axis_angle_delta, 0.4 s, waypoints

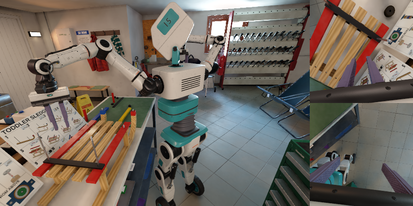R 320 -300 366, 0 0 -100, 0 -100 0, 128. L 71 691 275, 0 0 -100, 6 100 0, 32. Base. Camera -618 654 602, 75 -52 -40, -58 -81 -4

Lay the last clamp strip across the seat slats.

right position: 0.0 0.0 0.0
left position: 6.0 -1.0 2.4; rotation: -0.01 -0.01 -1.00 26.9
base: 0.0 0.0 0.0
